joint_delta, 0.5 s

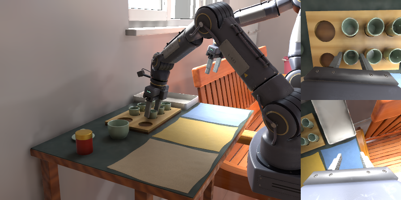R joints -4 4 -6 104 -26 58 21, 437 -309 182, 25 -6 -97, -25 -97 -1, 58. L joints -28 52 -8 77 -22 48 29, 583 14 40, 24 -2 -97, -11 -99 0, 55. Torso joints 383. Base. Camera 31 1024 411, 47 -84 -27, -87 -49 0

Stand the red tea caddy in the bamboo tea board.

L489457502504505542495500
